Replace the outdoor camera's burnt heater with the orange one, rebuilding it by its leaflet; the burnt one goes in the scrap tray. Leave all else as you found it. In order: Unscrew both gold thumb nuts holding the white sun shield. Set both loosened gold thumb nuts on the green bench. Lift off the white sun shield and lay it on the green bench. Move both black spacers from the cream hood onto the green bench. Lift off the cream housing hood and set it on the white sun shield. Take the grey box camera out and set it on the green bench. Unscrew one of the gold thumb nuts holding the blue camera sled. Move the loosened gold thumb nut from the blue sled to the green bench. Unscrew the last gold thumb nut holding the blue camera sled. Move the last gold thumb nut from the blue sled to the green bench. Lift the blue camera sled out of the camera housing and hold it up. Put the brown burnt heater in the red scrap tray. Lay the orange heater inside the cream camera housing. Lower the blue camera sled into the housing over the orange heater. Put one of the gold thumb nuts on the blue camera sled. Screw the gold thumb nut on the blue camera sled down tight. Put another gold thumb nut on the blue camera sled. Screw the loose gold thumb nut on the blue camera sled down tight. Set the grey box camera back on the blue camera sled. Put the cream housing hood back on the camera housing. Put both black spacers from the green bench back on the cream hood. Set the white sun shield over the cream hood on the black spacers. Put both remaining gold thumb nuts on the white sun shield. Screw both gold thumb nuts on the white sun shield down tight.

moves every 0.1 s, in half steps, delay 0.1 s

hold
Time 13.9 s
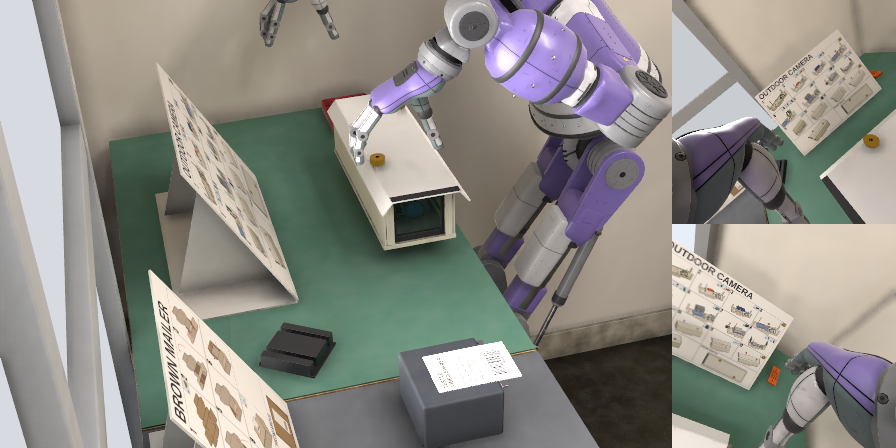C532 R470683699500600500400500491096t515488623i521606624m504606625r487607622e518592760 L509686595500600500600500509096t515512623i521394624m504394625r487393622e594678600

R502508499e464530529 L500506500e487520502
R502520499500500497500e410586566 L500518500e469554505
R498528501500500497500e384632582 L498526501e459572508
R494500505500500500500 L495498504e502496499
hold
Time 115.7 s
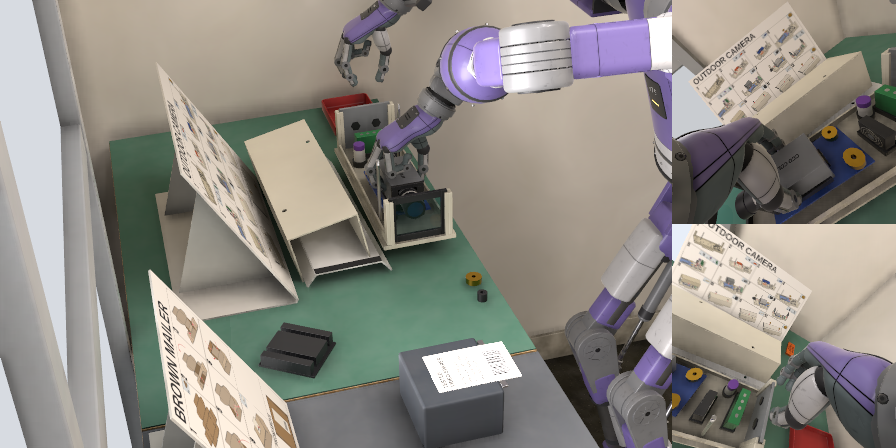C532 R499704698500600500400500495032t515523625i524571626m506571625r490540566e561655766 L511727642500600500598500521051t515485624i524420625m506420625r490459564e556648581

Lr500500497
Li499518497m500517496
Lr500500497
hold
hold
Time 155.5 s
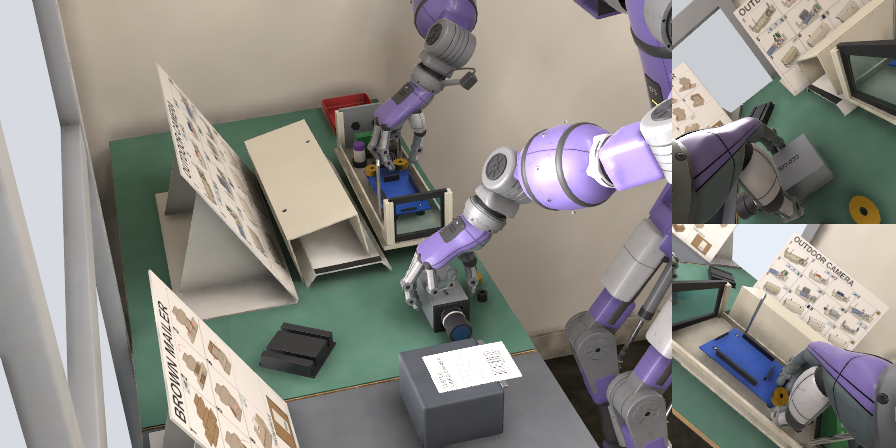C532 R512730666500600500401500486030t515524625i524569626m506569625r490541566e539666741 L523742578500600498598500521071t515496625i524411626m506410625r490460566e595658537

R500500498502584500500t500506500i500494500m500496501
R500500500502542500500
R500500502502514500500t500505500i500494500m500495500
R501500502500506500500t500500499i500494500m500494500
R500502500500504498500i500499500m500494500
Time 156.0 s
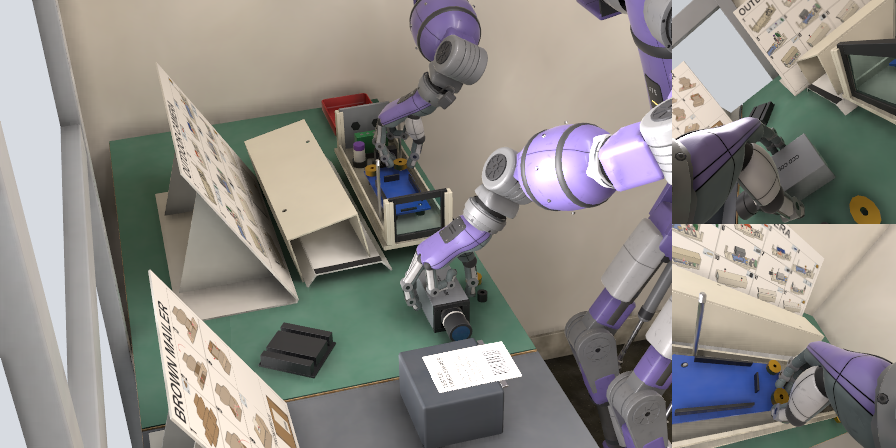C532 R512730665499600500406499535021t515529625i524564626m506565626r490541566e534669731 L523742578500600498598500521071t515496625i524411626m506410625r490460566e595658537

R500502500t500506499i499497499m500498499
R502502500502470499500t501512497i499496498m500497497r500500498e507486522
R502500500500424500500t501516496i499494498m500496497r500500497
R500500502500392500500t501512497e542464590
R500500502500384500500t500512497i499493498m500495498r500500497
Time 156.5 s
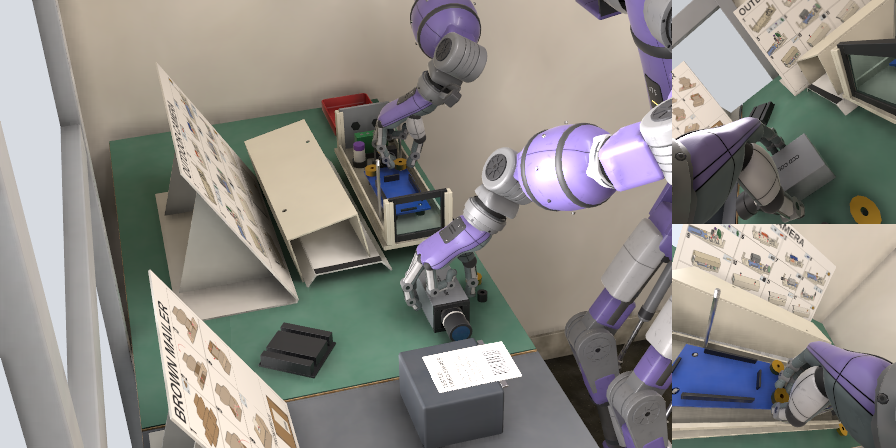C532 R512730665500600501400500493018t516530624i524563626m506564625r490541563e539665741 L523742578500600499598500521071t515496625i524411626m506410625r490460566e595658537

R500500500500386500500t500513497i498492498m500494498r500500497
R502500500500394498500t500514496m500493498e538464556
R502500500499402498500r500500497e522456530
R500500500499416498500m500493497
R500500500498430500500r500501497
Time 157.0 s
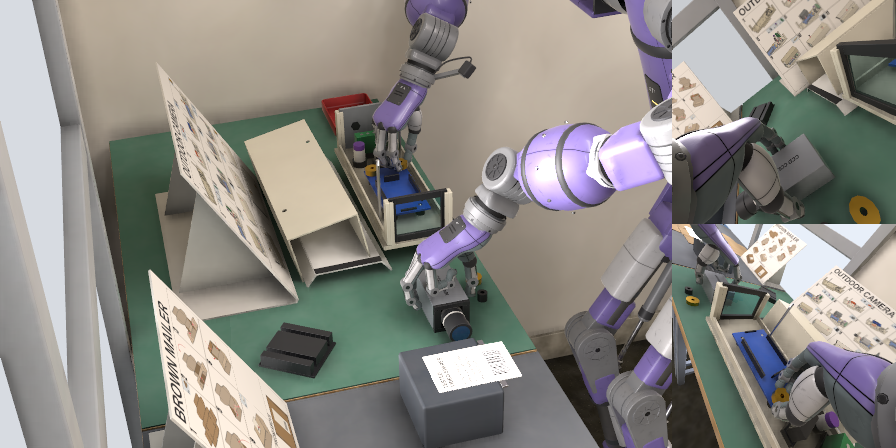C532 R512730666500600502438501422018t515531624i524563626m506564626r490541559e546656753 L523742578500600498598500521071t515496625i524411626m506410625r490460566e595658537

R500500500498434500500
R500500500500436500500
R500500500500436500500r500501499e490516489
R500500500500434500500e491542487
R500500500500428498500e486552480
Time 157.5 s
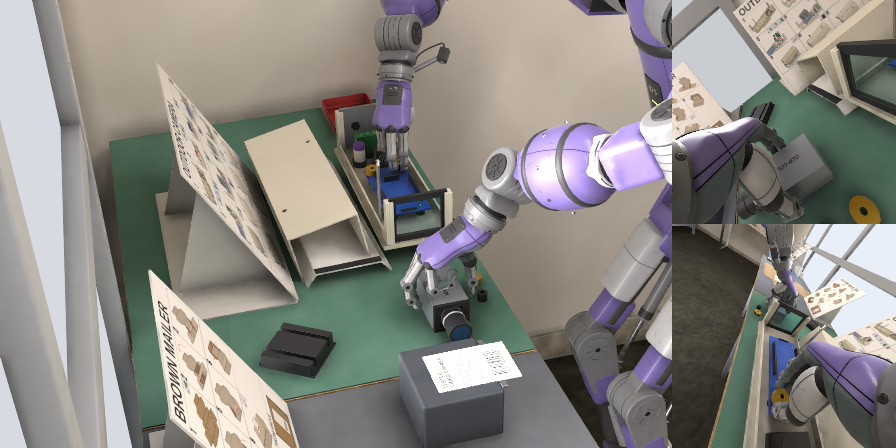C532 R512730666499600501497501400018t515530624i524562626m507564625r490542556e544657750 L523742578501600498598500521071t515496625i524411626m506410625r490460566e595658537

R500500500500410498500
R500500500500392500500
R502500500500384500500e452516415
R502500499500396500500t501509498i499495499m500495499
R502500499500440500500t500502500i500499500m500499500
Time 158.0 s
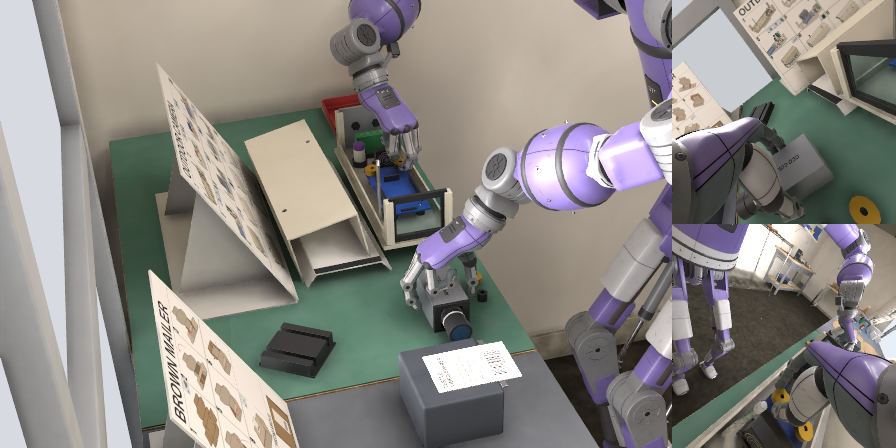C532 R512730666500600500576500434018t515530624i523562626m507563625r490542556e535665734 L523741578500600498598500521071t515496625i524411626m506410625r490460566e595658537

R502500500502480500500t500500499i500501500m500501500
R502500500502502500500t499500500i500502500m500503500
R500500500502518500500t500500499i500503500m500503500
R500502500500558502500t500499500i500504500m500503500e519492548
R500502502500594502500t500497500i500506500m500504500r500499502
